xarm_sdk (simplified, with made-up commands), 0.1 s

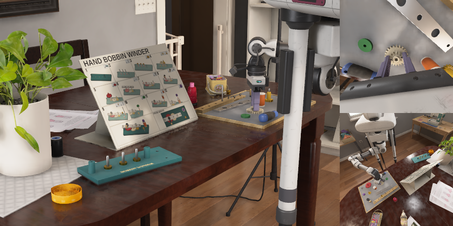R 642 -34 27, 0 0 -100, 95 -32 0, 32. Base. Camera -1139 999 583, 90 -35 -27, -37 -93 -1
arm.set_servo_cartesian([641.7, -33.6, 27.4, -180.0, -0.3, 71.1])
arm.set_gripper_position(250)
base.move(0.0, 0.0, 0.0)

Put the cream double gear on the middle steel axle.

arm.set_servo_cartesian([641.9, -33.1, 33.8, -180.1, -0.3, 71.1])
arm.set_gripper_position(11)
base.move(-0.3, 0.1, 0.0)
